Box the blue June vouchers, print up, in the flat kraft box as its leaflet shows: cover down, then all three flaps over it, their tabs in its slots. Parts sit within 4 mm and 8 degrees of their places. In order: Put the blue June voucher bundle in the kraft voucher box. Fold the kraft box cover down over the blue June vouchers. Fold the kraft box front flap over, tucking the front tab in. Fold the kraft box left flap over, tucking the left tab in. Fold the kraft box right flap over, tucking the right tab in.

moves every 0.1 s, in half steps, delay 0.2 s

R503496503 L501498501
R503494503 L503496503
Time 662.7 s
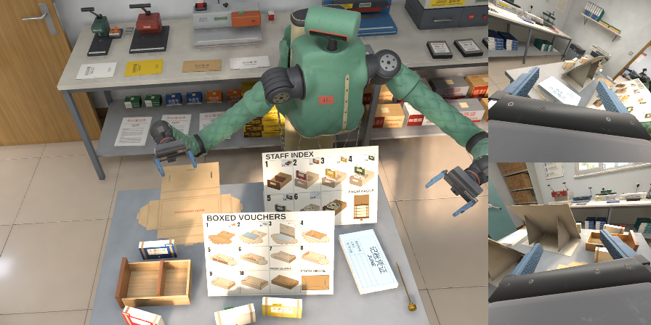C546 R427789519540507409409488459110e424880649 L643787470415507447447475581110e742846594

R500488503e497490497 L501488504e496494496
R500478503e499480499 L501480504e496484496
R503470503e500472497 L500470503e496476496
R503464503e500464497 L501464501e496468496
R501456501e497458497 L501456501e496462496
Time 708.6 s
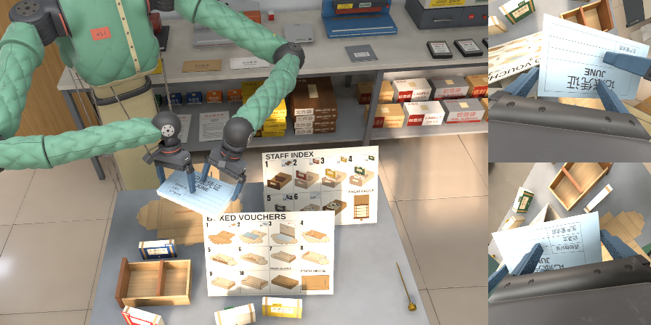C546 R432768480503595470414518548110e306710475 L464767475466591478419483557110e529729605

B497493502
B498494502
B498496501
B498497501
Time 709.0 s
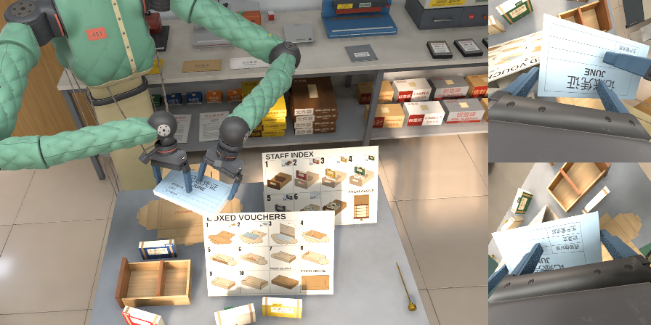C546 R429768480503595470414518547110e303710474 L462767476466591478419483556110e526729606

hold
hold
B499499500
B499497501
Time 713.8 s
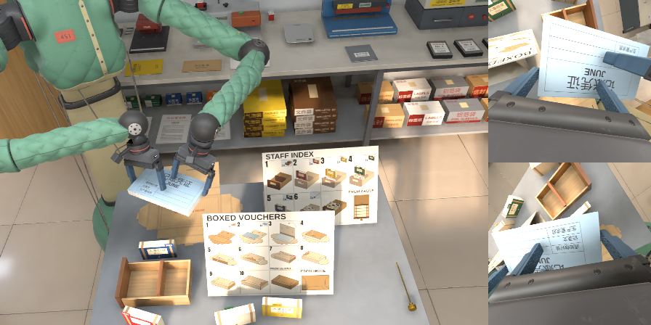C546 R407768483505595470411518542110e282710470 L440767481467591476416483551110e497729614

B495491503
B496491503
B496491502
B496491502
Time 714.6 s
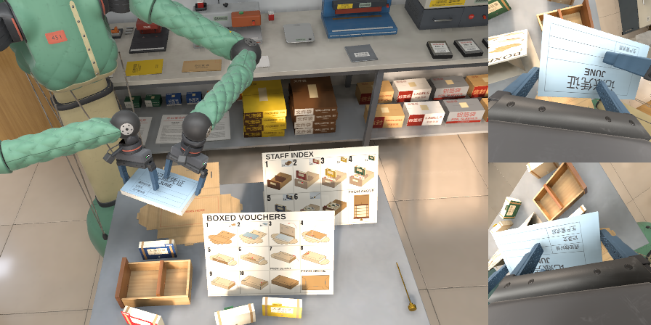C546 R402768484505595470410518541110e276710468 L435767482467591476415483550110e489729616

B498495501
B499496501
hold
B499499501
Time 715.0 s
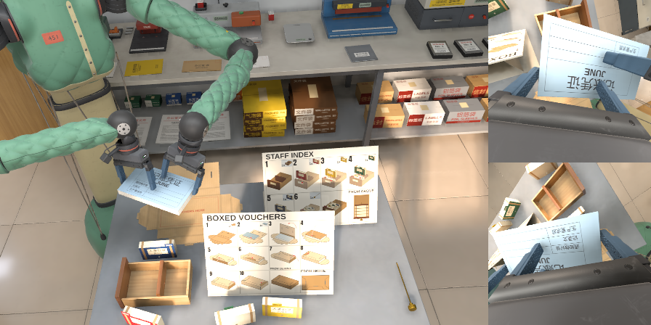C546 R399768484506595470410518540110e274710468 L432767482468591476415483550110e486729617

B498497501
B497494502
B496492503
B495489503
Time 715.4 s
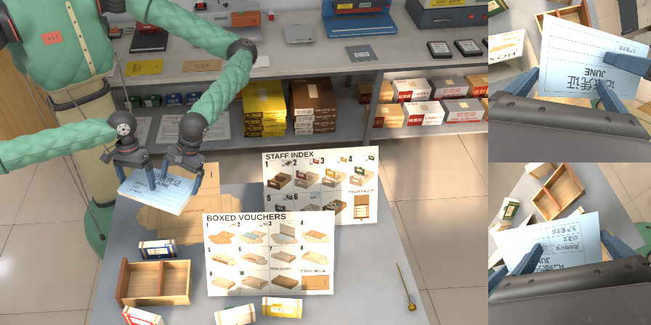C546 R399768484505595470410518540110e274711468 L432767482467591476415483550110e485729617

B494487503
B494486504
B494486504
B494487504
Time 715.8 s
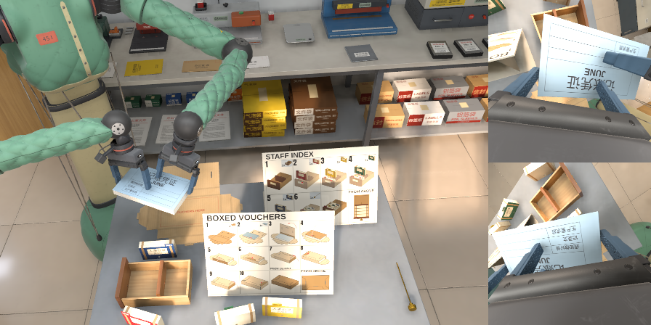C546 R395768484506595470410518539110e270710467 L428767483468591475414483549110e480729618

B494488503
B495490503
B497493502
B499496501
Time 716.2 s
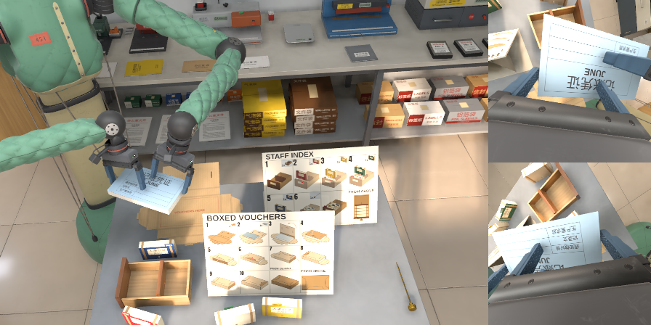C546 R391768485506595470409518538110e266710466 L424767483468591475414483548110e475729619

hold
hold
hold
hold
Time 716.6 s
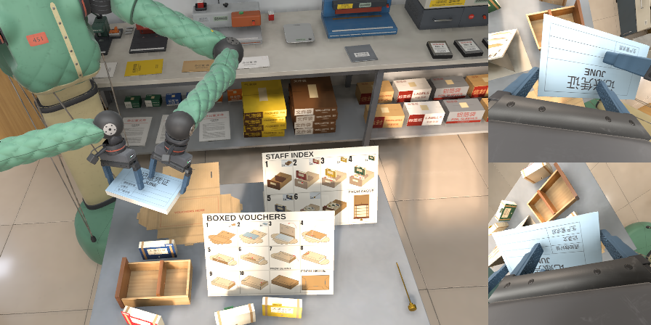C546 R390768484506595471409518538110e265711465 L423767483468591475414483548110e473729620

hold
hold
hold
hold
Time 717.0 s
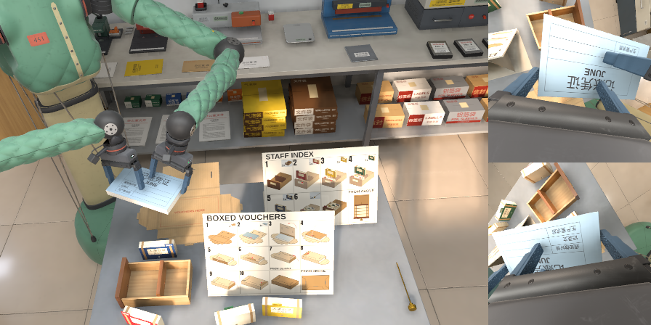C546 R390768485506595470409518538110e265710465 L423767484468591475414483548110e473729620

hold
R512504513499498496500 L494508517500502503500
R522518526499494496500 L504522533500498503500
R532532542500490497500 L513536554500494503500
R539540549500486497500 L520542567500490503500
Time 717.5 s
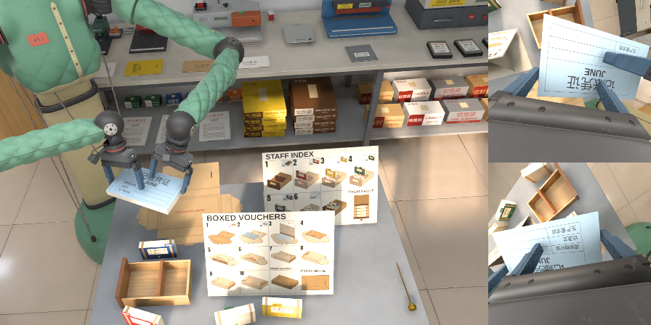C546 R390768485507595470409518537110e266711465 L423768484468591475413483547110e473729621

R543546553499484496500 L524550574501486504500
R541546552499482496500 L523552573501484504500
R539550549499480496500e545530518 L518554571500482503500
R537556545500478497500e542530518 L517558570500482503500
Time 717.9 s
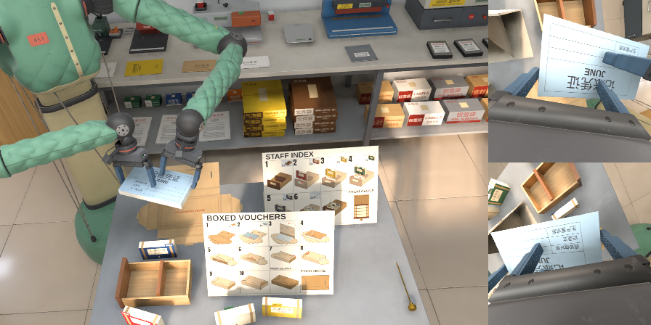C546 R397778495509595471406518529110e273717468 L430777497471591471409483539110e476732636

R537558542500476497500e541532519 L516562565500482503500
R536564537501478496500e536538521 L512566561500480503500
R533568535500478494500e535540522 L510572557500480503500
R531574529499478496500e529540522 L505578551500482503500
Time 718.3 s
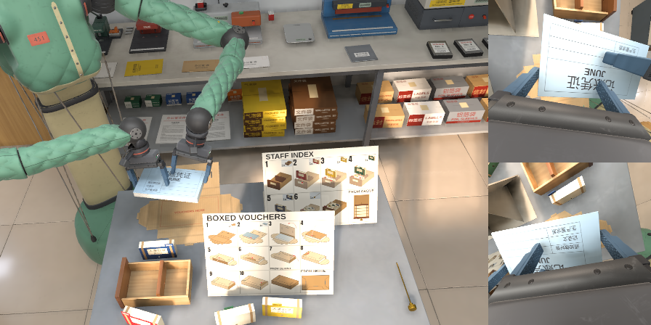C546 R404791504513595473402517513110e281722471 L436790511475591467405483525110e478734653

R525576523500480497500e528540523 L502582540500484503500
R521584519501482496500e524544525 L497586531500484503500
R517588512501486496500e518546524 L494592523500488503500
R510586507500490497500e516546526 L490588513499492501500
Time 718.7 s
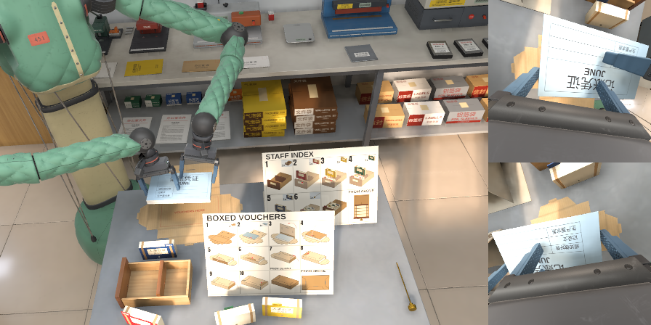C546 R410807510517595476402518498110e286730475 L441807522480591464402482509110e477738665

R506586503e515548527 L487592504
R504586504e514548529 L487588501
R504564504e512540524 L489568500
R503542506e512528519 L489546500
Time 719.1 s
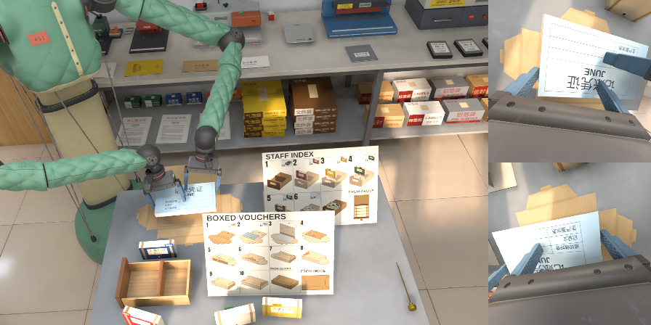C546 R412828511519595477402518490110e288739480 L441827526483591462402482501110e473746667

R504516504 L487518498
L489502500
hold
hold
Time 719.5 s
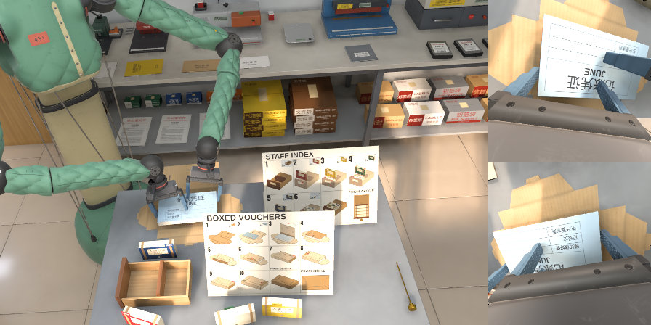C546 R412839511520595477402518490110e288744483 L441838526483591462402482501110e470750666

hold
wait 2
R505500509 L490504501
R508508511 L493510504500504503500
R508512511 L493514504
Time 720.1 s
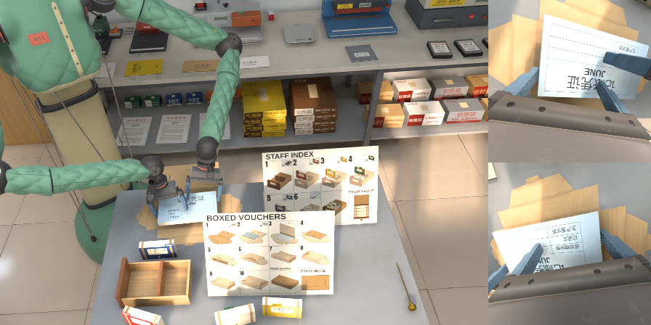C546 R412839511520595477402518490110e288745483 L441839526483591462402483501110e470750666

R507508507 L493512501
R506506506 L489510500
R503502503 L490504498
R497498503 L494500500
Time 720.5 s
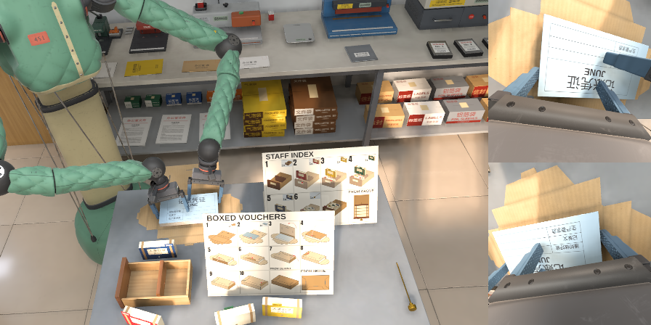C546 R413843512520595477402518490110e289747484 L442842527483591463402482502110e470751666

R493496501 L499496501
R487492501 L504492501
R486490500 L508490500
L506492500
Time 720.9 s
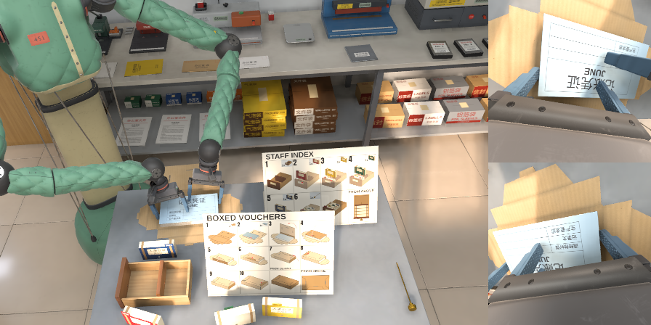C546 R412843512520595477402519490110e289747484 L442843527482591463402482503110e470751666

R496496501
L499496501
hold
hold
hold
